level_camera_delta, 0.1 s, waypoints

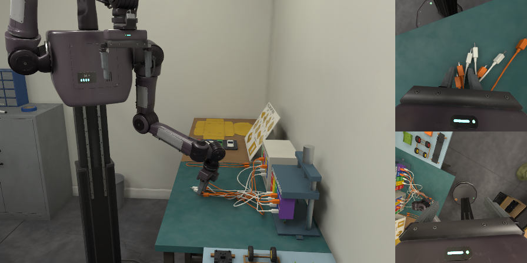R -199 115 935, 0 100 0, -89 0 -45, 110. L 22 680 1319, -28 95 15, 48 0 88, 33. Base. Camera 706, 0 29 96, 100 0 0

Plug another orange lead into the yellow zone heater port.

R501500500500500500500 L498504500500500500500 B500500500
